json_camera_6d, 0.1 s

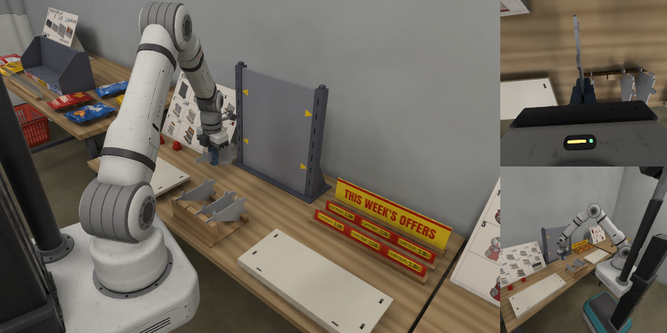R -126 -18 1271, 0 84 53, 72 37 -58, 3. Base. Camera 810, 0 -84 -54
{"arm": {"position": [-0.126, -0.018, 1.271], "rotation": [0.689, -0.387, 0.613, 0.725, 0.369, -0.581], "gripper": 0.003}, "base": [0.000, 0.000, 0.000]}

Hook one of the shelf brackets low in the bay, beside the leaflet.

{"arm": {"position": [-0.126, -0.037, 1.329], "rotation": [0.689, -0.394, 0.608, 0.725, 0.374, -0.579], "gripper": 0.000}, "base": [0.000, 0.000, 0.000]}
